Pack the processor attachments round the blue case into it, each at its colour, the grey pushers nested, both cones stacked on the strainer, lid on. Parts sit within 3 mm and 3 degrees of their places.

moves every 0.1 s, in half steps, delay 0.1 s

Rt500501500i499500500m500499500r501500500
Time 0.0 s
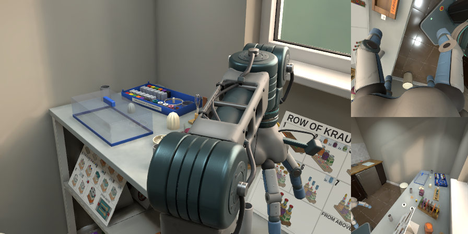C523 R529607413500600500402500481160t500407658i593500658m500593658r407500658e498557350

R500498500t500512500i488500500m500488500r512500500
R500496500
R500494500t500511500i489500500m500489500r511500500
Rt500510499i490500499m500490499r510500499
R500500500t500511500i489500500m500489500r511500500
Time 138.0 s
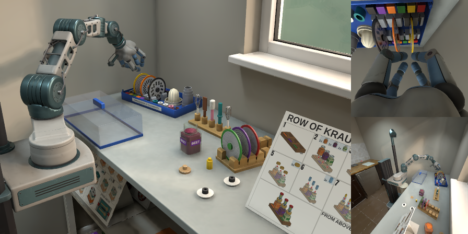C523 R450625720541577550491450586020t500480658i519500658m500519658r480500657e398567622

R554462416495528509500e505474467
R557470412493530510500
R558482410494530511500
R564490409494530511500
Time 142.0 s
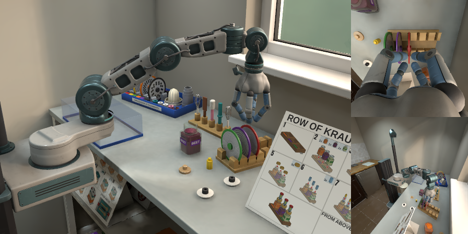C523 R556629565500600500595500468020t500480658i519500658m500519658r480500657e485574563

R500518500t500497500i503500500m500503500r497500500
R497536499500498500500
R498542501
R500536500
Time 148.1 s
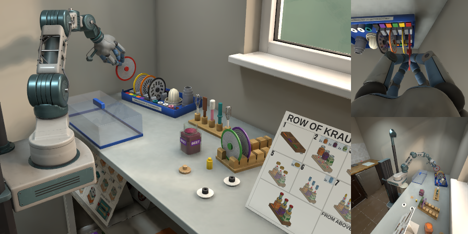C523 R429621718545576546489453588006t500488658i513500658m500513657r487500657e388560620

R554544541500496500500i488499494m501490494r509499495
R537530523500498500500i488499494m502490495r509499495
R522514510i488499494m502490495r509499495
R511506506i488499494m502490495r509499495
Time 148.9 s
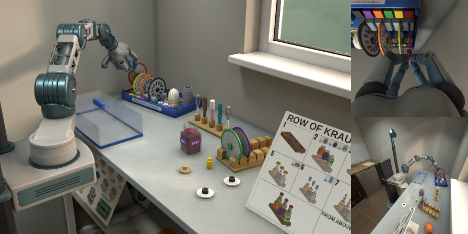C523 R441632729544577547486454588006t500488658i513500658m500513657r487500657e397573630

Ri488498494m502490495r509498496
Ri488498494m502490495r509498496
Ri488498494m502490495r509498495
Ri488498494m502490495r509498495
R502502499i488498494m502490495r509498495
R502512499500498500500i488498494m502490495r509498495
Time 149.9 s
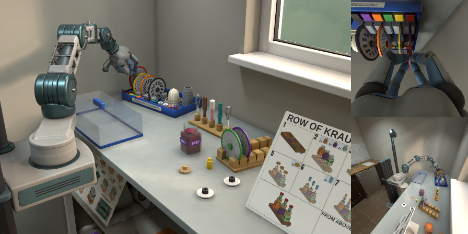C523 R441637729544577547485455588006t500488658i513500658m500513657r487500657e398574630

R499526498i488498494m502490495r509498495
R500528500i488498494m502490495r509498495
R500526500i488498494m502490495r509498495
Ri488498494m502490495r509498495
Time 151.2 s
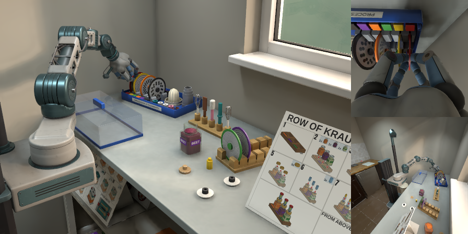C523 R441644729544576547485455588010t500486658i515500658m500515657r485500657e398575631

hold
Rt500498500m500501500r499500500
hold
Ri500500499
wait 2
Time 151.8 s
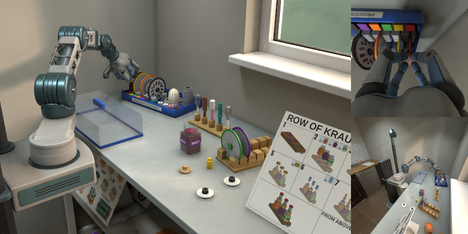C523 R441644729544576547485455588017t500482658i518500658m500518657r482500657e398575631

R500486500t500498499i503500500m500502500r497500500
R500470500
R502454499t500498500m500502500
R503442497
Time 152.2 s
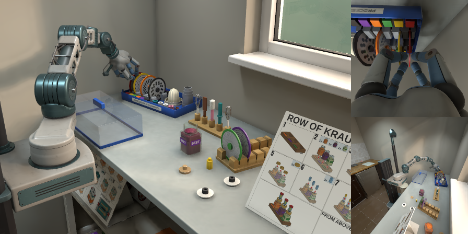C523 R441640729544576547485455588020t500480657i520500657m500519657r480500657e398575631

R508434483499504503500
R517432466500510504500
R532440441501518506500
R543454421499522507500e502448453
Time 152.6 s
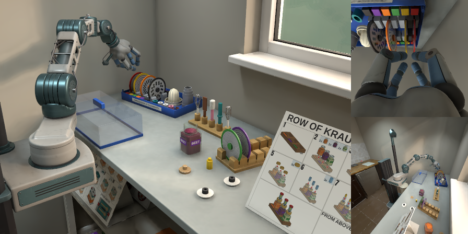C523 R444626723545577545490454588022t500479658i520500657m500520657r479500657e398569627

R548468408498524510500e503450450
R549478405496528511500
R552488403496530511500
R554496403496528511500
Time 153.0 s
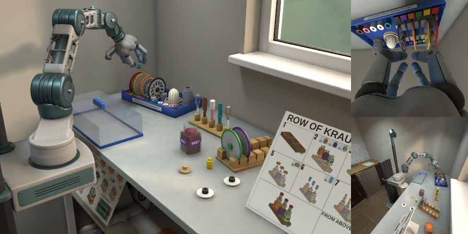C523 R454619704547581536510455589022t500479658i521500657m500520657r479500657e399558617

R554502403497528512500
R555506404497530512500
R556512406494530511500
R555516404494530511500
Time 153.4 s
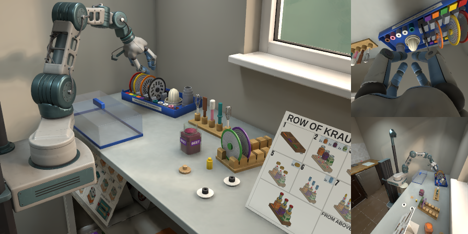C523 R466620683546585524532458585022t500479658i521500657m500520657r479500657e403551607

R555516404495530513500
R556514406497528512500
R558514405496530511500
R556514406497530512500
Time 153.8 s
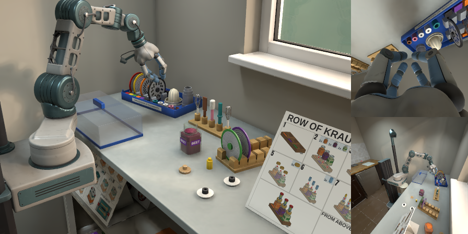C523 R478624662543590512553464577022t500479658i521500657m500520657r479500657e408548600

R557512408497530512500
R558510405499532512500e531498481
R558508405499532512500e531500481
R556506406500530513500
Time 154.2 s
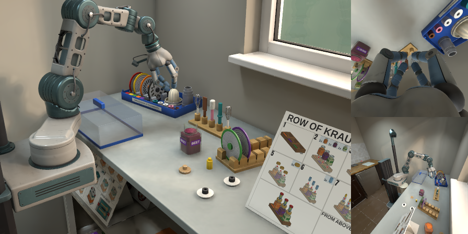C523 R490626642536593502572471563022t500479658i521500657m500520657r479500657e415546595

R560502404501532513500
R560502404501532513500
R558500405502532510500
R559500407503532512500
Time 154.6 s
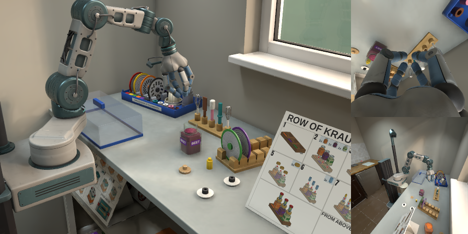C523 R502627621527596496587478544022t500479658i521500657m500520657r479500657e423546590

R560498404503532512500
R560498404505532511500
R558498405505532511500
R560500404505532511500
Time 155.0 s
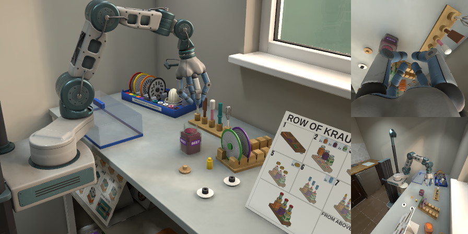C523 R514627601518598493597484521022t500479658i521500657m500520657r479500657e435547584

R560502404507532510500
R560502404507532510500
R559502403507532510500e568524460
R560506404506532508500
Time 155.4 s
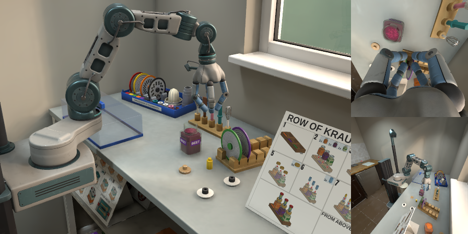C523 R526627580508600495600492496022t500479658i521500657m500520657r479500657e449549576

R555506409508530507500
R553506414508528507500
R541506431505524506500
R527506454503516503500
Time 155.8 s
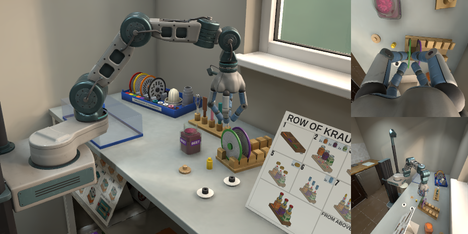C523 R538628561501600499597499474022t500479658i521500657m500520657r479500657e464555565

R514502478
R505500491502502499500
hold
hold
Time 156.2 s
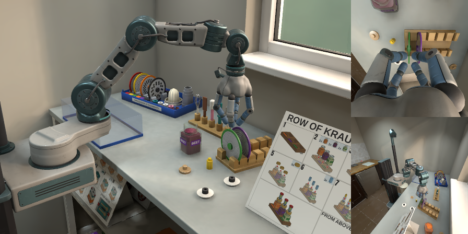C523 R540629557500600500595500469022t500479658i521500657m500520657r479500657e469557561

hold
hold
R497520499t500498500i502500500m500502500r498500500
R497538499500502500500
R500542500m500502500
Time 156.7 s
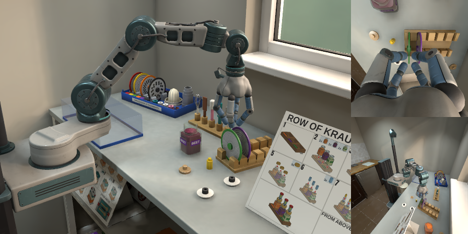C523 R540630557500600500595500469022t500479658i521500657m500520657r479500657e468557561

R500536500
R499522498
R500508500
hold
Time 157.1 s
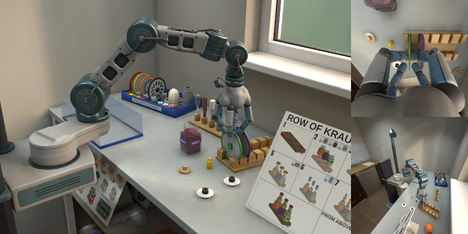C523 R540638557500600500595500469026t500477658i522500658m500522657r477500657e469558561

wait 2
Rt500506500i495500500m500495500r504500500
hold
Rt500506500i495500500r505500500
Rt500506500i495500500m500495500r505500500
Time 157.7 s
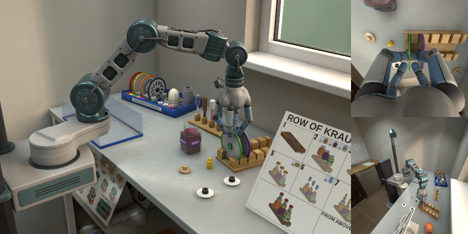C523 R540638557500600500595500469019t500482658i520500658m500519657r480500657e469558561

Rt500506500i495500500m500495500r505500500
Rt500506500i495500500m500495500r505500500
Rt500501499i499500500m500499500r505500500
Rr505500500
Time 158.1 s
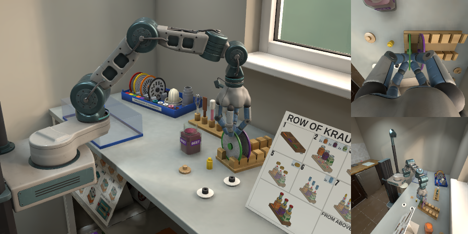C523 R540638557500600500595500469009t500487659i515500658m500515658r485500657e469558561

Rt500505498i495500498m500495498r502500499
Rt500508497i490500495m500491496r506500496
R500498500t500510496i486500493m500487494r509500494
R500488500
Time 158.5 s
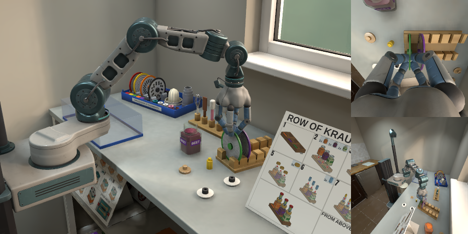C523 R540638557500600500595500469007t500488658i514500658m500514658r487500657e469558561

R500476500r509500495
R499460498i488500494
R498450501500498500500
R491444509497490499500
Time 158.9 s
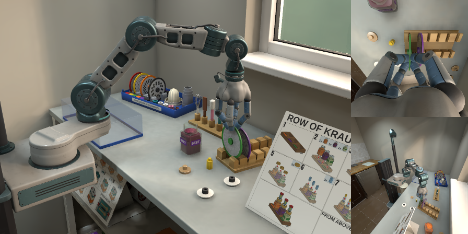C523 R540632557500600500595500469006t500488658i514500658m500514658r487500657e469557561

R482444517496480495500
R471446529495470494500
R467450533492466493500
R466454540491464491500
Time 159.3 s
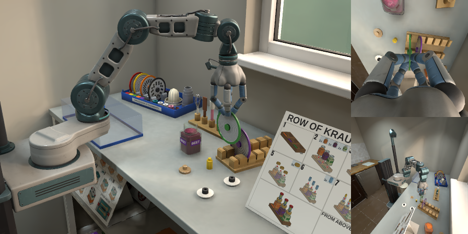C523 R536620561505600498599495485006t500488658i514500658m500514658r487500657e462552564

R463458543493464490500
R458464548493464490500
R459470550493466490500
R458476557493466490500
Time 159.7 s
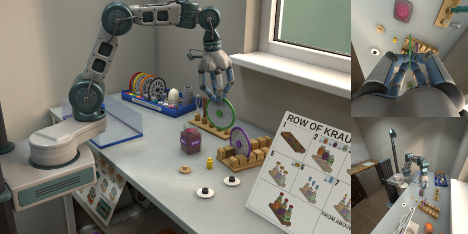C523 R528611570514599495598487512006t500488658i514500658m500513658r487500657e449547569

R456480562493466490500
R452486568492464488500
R450492573494464487500
R447496581495464489500
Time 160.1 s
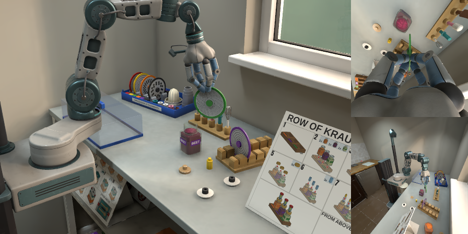C523 R518608584524597495590480538006t500488658i514500658m500513658r487500657e435543574

R445502587496466491500e435496521
R443506592498466490500
R441508593498468490500
R442508590498468490500
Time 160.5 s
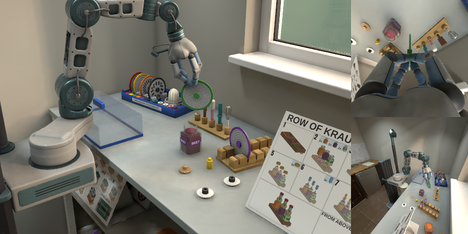C523 R507608604532595500575475560006t500488658i514500658m500513658r487500657e421542578

R443508592499470489500
R440508594500472491500
R439506592501472493500
R441504591501472493500
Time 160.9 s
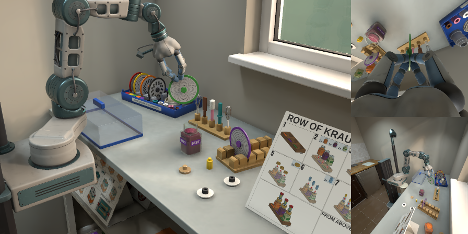C523 R494610624538592506559471575006t500488658i514500658m500513658r487500657e411541580

R440500589501474493500
R438498590501474493500
R438494590504476494500m501489494
R437488588504476494500m501489494
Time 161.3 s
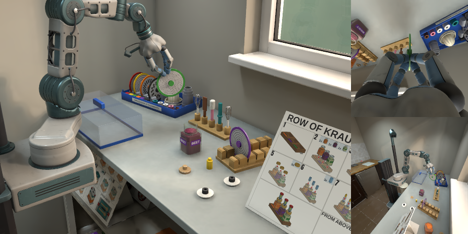C523 R481610643541590515541468585006t500488658i514500658m500513658r487500657e406541583

R436484586504476494500m501489494
R435482585504478494500m501489494e476506524
R435478585505478496500m501489494e475506527
R435478585505478496500m501489494e479506527
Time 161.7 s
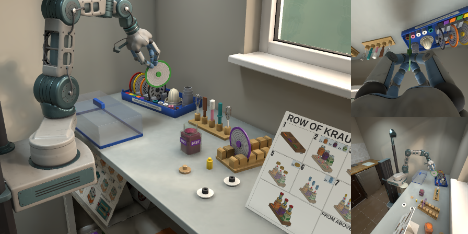C523 R468607662541588524525464590006t500488658i514500658m500513657r487500657e401542587

R435478585506480495500m501489494e485508529
R439482587506480493500m502489494
R441486591506480493500m502489494
R446496593506480495500m502489494
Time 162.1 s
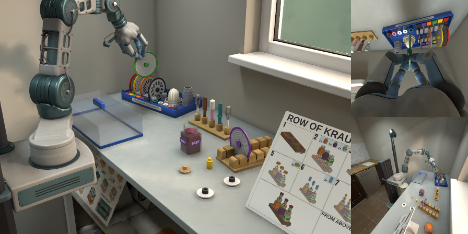C523 R454603681541585533510461591006t500488658i514500658m500513657r487500657e398544595

R453506594506480495500m502489494
R466526595504482494500m502489494
R481544592502486495500i488499494m502489494r509499495
R501564583502488495500i488499494m502489494r509499495
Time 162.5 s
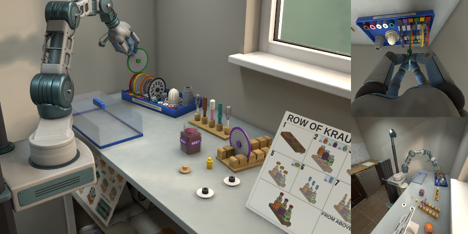C523 R445606702539583540496458591006t500488658i514500658m500513657r487500657e397550607

R515576572502492495500i488499494m502489494r509499495
R527584558501494497500i488499494m502489494r509499495
R532582545499496498500i488499494m502489494r509499495
R529564531499498498500i488499494m502489494r509499495
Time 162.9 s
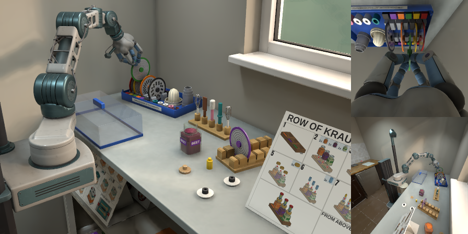C523 R448622716539582541490459591006t500488658i514500658m500513657r487500657e401561620

R521542517i488499494m502489494r509499495
R512522508i488499494m502489494r509499495
R507510501i488499494m502489494r509499495
R503502501i488499494m502489494r509499495
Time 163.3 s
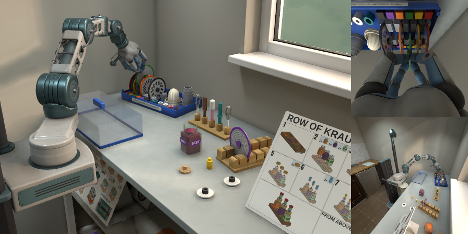C523 R451631720539582541489460591006t500488658i514500658m500513657r487500657e405567626

Ri488499494m502489494r509499495
Ri488499494m502489494r509499495
Ri488499494m502489494r509499495
Ri488499494m502489495
Ri488499494m502489495r509499496
Ri488499494m502489495r509499496
Ri488499494m502489494r509499495
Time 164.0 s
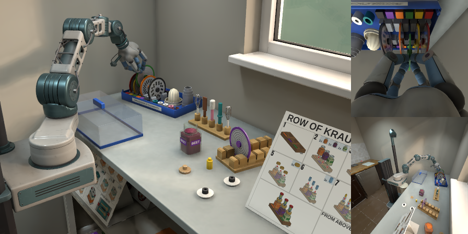C523 R451631720539582542489459591006t500488658i514500658m500513658r487500657e405567626

R500502500i488499494m502489494r509499495
R502514499499498498500i488499494m502489494r509499495
R502526499499496498500i488499494m502489494r509499495
R501526497i488499494m502489494r509499495
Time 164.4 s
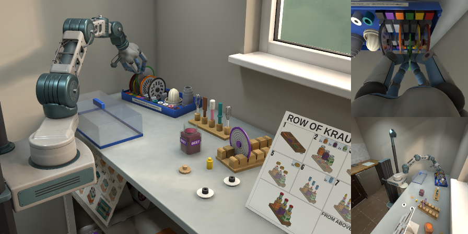C523 R452633720539582541488460591006t500488658i514500658m500513658r487500657e405568626

R499520498i488499494m502489494r509499495
R500522500i488499494m502489494r509499495
R500528500i488499494m502489494r509499495
R502530499i488499494m502489494r509499495
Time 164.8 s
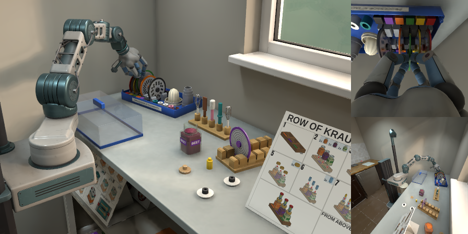C523 R452638720539582542487460591006t500488658i514500658m500513657r487500657e405568626

R499526498i488499494m502489494r509499495
R499514498i488499493m502489494r509499495
R500504500i488499493m502489494r509499495
Ri488499494m502489494r509499495
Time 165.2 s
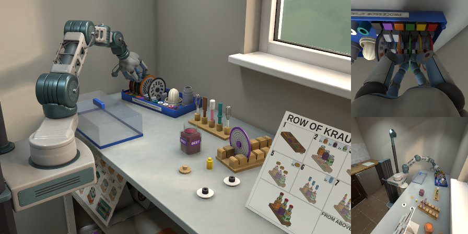C523 R452643720539582542487460591006t500488658i514500657m500513657r487500657e406569627

Ri488499494m502489494r509499495
Rt500506498i491499496m502492496r507499497
Rt500502499i497500499m501497499r502500499
Rt500499500i501500500m500501500r499500500
Rt500497500i503500500m500503500r497500500
R500502500t500495500i504500500m500504500r496500500
Rr496500500
Rm500503500
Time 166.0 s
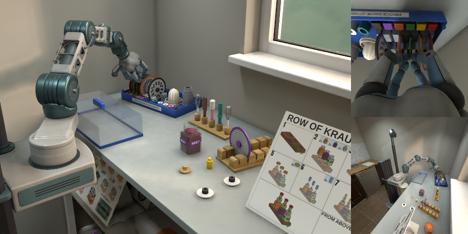C523 R452643720539582542487460591012t500485658i517500658m500516658r485500657e406570627

Rt500498500i500500499m500500499r499500500
Rt500499499
Ri499500500m500499500
hold
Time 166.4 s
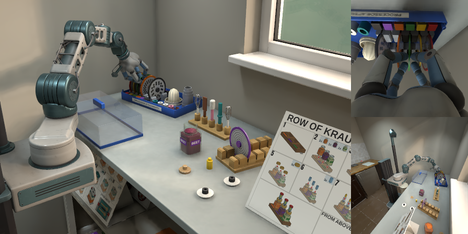C523 R452643720539582542487460591017t500482658i518500657m500518657r482500657e406570627

hold
R500488500t500497500i503500500m500504500r497500500
R500474500
R500458500i503500500
